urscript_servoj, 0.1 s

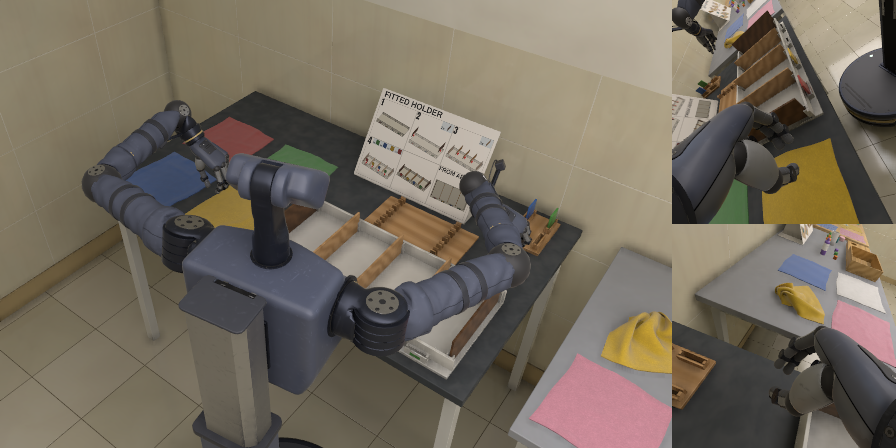R joints 87 34 -92 69 -131 98 -40, 686 -354 153, 37 -6 -93, -16 -99 0, 23, tips 15 28 124, 24 66 125, 7 66 126, -10 40 66, -21 39 59. L joints 73 78 -68 81 123 -94 -86, 448 450 184, 0 0 -100, 2 100 0, 26, tips 15 -27 124, 23 -68 125, 6 -67 125, -10 -40 66, -21 -39 59. Torso joints 680. Base. Camera -711 -510 1336, 68 33 -66, 46 -89 2
servoj([1.5179, 0.6018, -1.6136, 1.2020, -2.2846, 1.7129, -0.6973]) # right
rq_move(194) # right
set_thumb([0.015, 0.028, 0.124]) # right
set_index([0.024, 0.066, 0.125]) # right
set_middle([0.007, 0.066, 0.126]) # right
set_ring([-0.010, 0.040, 0.066]) # right
set_little([-0.021, 0.039, 0.059]) # right
servoj([1.2765, 1.3597, -1.1811, 1.4053, 2.1441, -1.6321, -1.5090]) # left
rq_move(187) # left
set_thumb([0.015, -0.027, 0.124]) # left
set_index([0.023, -0.068, 0.125]) # left
set_middle([0.006, -0.067, 0.125]) # left
set_ring([-0.010, -0.040, 0.066]) # left
set_little([-0.021, -0.039, 0.059]) # left
set_torso([0.680])
set_base([0.000, 0.000, 0.0000])

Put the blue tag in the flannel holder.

servoj([1.5164, 0.5957, -1.6142, 1.1899, -2.2842, 1.7092, -0.7020]) # right
rq_move(195) # right
set_thumb([0.015, 0.027, 0.124]) # right
set_index([0.024, 0.065, 0.125]) # right
servoj([1.2772, 1.3532, -1.1818, 1.3972, 2.1418, -1.6348, -1.5093]) # left
set_base([0.054, 0.000, 0.0000])
